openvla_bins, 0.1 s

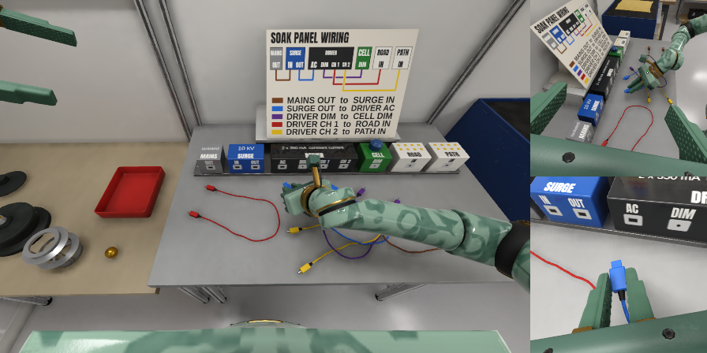R 70 34 588, -30 -12 95, 90 -35 24, 17. L -287 -154 288, 89 6 45, 16 89 -42, 110. Base. Head 0 52. Camera 564, 0 -62 -79

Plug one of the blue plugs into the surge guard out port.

114 126 136 129 141 146 0 128 128 128 128 128 128 255 128 128 128 128 128
